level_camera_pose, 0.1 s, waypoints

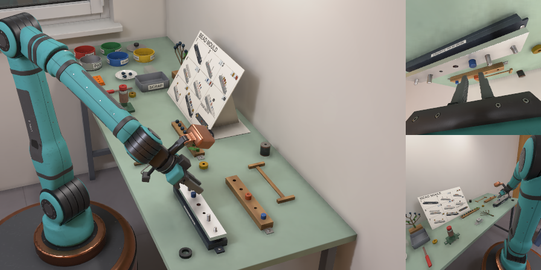R -3 963 1283, 67 73 14, -20 0 98, 24. Camera 1050, 1 52 85, 100 -1 0
R499741571567573514480500598024

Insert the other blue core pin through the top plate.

R522738563568573509487500599034
